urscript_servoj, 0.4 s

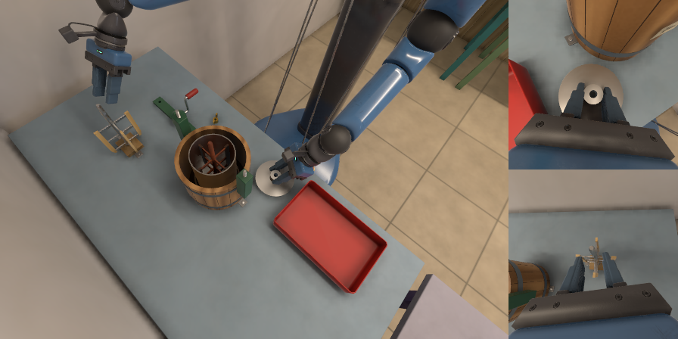R joints 15 19 74 20 -57 147, 673 -307 217, 62 14 -77, 21 -98 0, 35. L joints -2 -6 72 31 -40 124, 454 130 34, 46 -35 -82, -61 -79 0, 33. Torso joints 822. Base. Camera 748 263 739, -33 -25 -91, -68 73 5
servoj([0.2631, 0.3250, 1.2835, 0.3557, -1.0029, 2.5682]) # right
rq_move(160) # right
servoj([-0.0289, -0.1074, 1.2535, 0.5477, -0.7042, 2.1659]) # left
rq_move(164) # left
set_torso([0.822])
set_base([0.000, 0.000, 0.0000])

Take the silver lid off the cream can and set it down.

servoj([-0.0281, -0.1060, 1.2544, 0.5462, -0.7064, 2.1669]) # left
rq_move(105) # left
set_base([0.000, 0.000, -0.0001])
